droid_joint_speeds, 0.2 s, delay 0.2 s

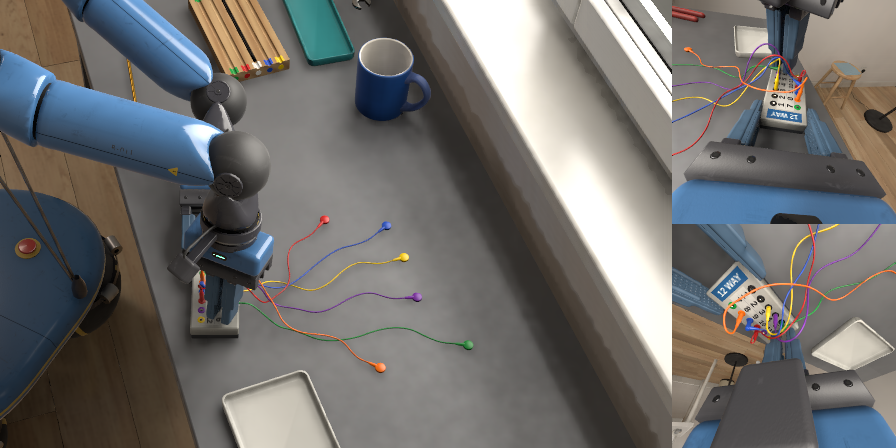R joints -14 47 36 -12 -86 -79, 668 -121 51, 1 -21 -98, 100 6 0, 9. L joints -11 19 55 73 -48 89, 618 -50 21, 44 -81 -39, -88 -47 0, 60. Torso joints 695. Camera 1061 -761 1205, -22 57 -79, 90 44 6

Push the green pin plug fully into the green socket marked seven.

[-0.01, 0.01, -0.02, 0.00, 0.01, 0.01, 0.90, 0.00, 0.00, 0.00, 0.00, 0.00, 0.00, 0.47, 0.000]
